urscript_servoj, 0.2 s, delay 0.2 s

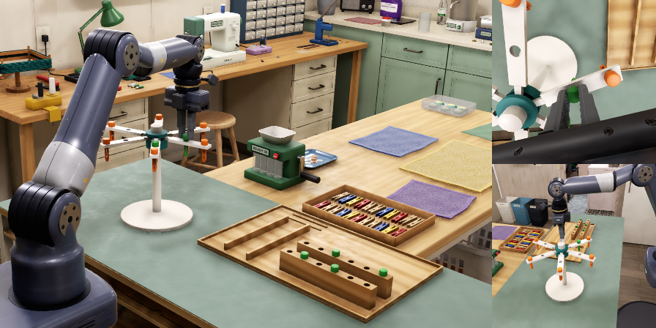R joints -17 46 47 0 88 6, 605 167 259, -3 -1 -100, 18 -98 1, 17. Torso joints 581. Base. Camera -689 -1161 869, 71 61 -35, 66 -75 4
servoj([-0.2973, 0.8018, 0.8237, -0.0025, 1.5423, 0.1121])
rq_move(217)
set_torso([0.581])
set_base([0.000, 0.000, 0.0000])

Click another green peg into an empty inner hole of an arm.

servoj([-0.2982, 0.8119, 0.8605, -0.0025, 1.4952, 0.1132])
rq_move(238)
set_base([0.000, 0.000, 0.0001])
